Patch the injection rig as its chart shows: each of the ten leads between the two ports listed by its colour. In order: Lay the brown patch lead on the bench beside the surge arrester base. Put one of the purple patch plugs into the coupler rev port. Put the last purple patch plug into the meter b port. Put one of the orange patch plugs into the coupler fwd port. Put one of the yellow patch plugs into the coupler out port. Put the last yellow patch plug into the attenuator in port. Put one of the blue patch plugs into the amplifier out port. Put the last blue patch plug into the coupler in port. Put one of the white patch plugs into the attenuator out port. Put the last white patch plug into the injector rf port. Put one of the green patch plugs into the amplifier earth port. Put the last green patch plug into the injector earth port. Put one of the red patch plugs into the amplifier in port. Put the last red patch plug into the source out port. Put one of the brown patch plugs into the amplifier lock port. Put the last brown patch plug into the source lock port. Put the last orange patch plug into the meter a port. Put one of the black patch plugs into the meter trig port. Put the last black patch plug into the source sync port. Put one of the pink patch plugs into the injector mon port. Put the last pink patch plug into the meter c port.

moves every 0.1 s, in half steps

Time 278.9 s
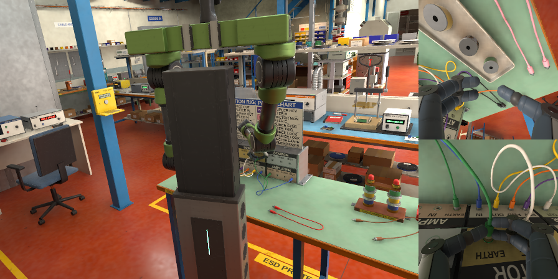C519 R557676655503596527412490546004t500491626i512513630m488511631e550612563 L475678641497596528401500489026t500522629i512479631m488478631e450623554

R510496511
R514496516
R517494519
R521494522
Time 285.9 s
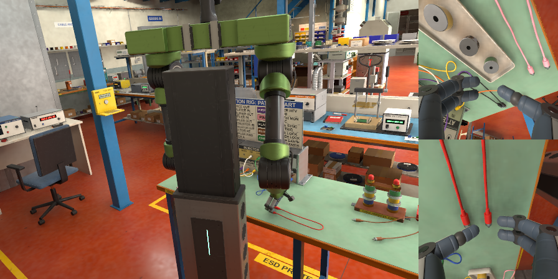C519 R559699558479596518434500425027t500478629i512522630m488521630e541603462 L476678641497596528401500489026t500522629i512479631m488478631e450623554

R498542501500508500500
R498538501
R499530498
hold
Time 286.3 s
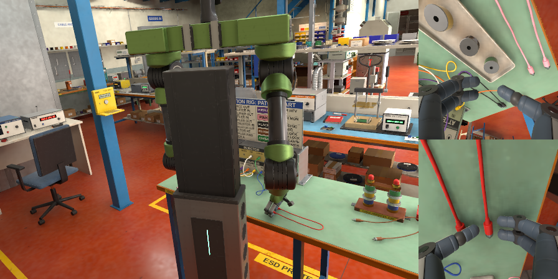C519 R559705558480596519432500427027t500478629i512521630m488521630e546605463 L476678641497596528401500489026t500522629i512479631m488478631e450623554

hold
R499504498i500500501
Ri500500502
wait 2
Rt500505500i500496501m500495500
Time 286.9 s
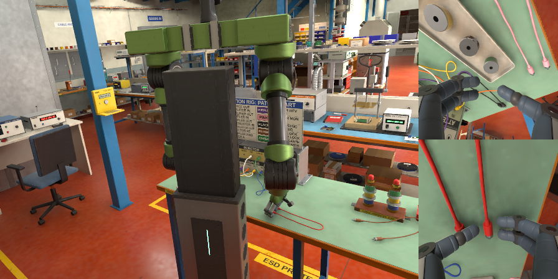C519 R559705558480596519432500427026t500478629i512521629m488521630e546605464 L476678641497596528401500489026t500522629i512479631m488478631e450623554

hold
Rt500505500
Rt500505500i500496501m500495500
Rt500505500m500495500
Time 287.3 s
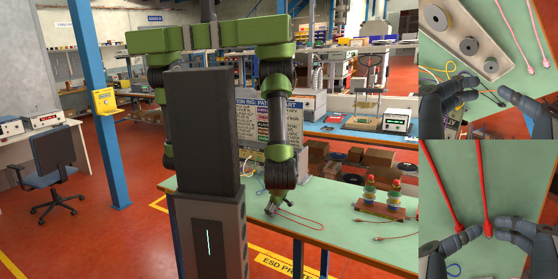C519 R559705558480596519432500427016t500483629i512517629m488516630e546605464 L476678641497596528401500489026t500522629i512479631m488478631e450623554

Rt500505500i500497501
Rt500505500i500497501m500495500
Rt500502500i500497501m500498500
Rt500499500i500497501m500501500
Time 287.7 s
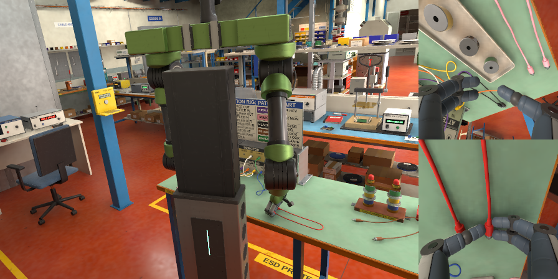C519 R559705558480596519432500427008t500488629i512514629m488513631e546605464 L476678641497596528401500489026t500522629i512479631m488478631e450623554

Rt500504498i500499500m500496498
Rt500513491i500492496m500490494
Rt500521484i500487493m500483490
Rt500521483i500484491m500482489
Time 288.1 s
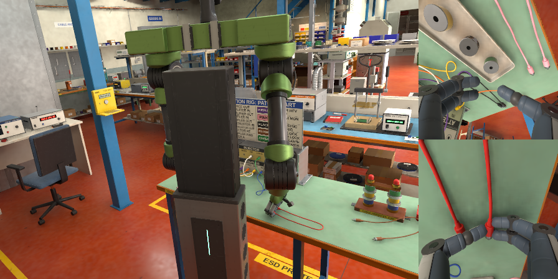C519 R559705558480596519432500427005t500491626i512513629m488513631e546605464 L476678641497596528401500489026t500522629i512479631m488478631e450623554

hold
Rt500517487m500481488
hold
hold
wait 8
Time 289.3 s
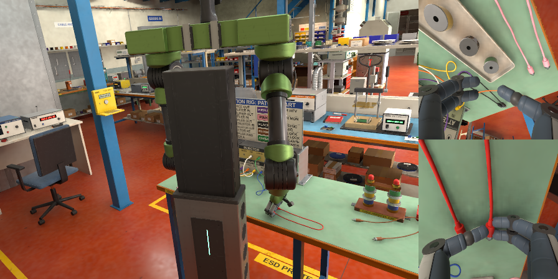C519 R559705558480596519432500427004t500492625i512514629m488513631e546605464 L476678641497596528401500489026t500522629i512479631m488478631e450623554

hold
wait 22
R500502500
R500492500
R500480500
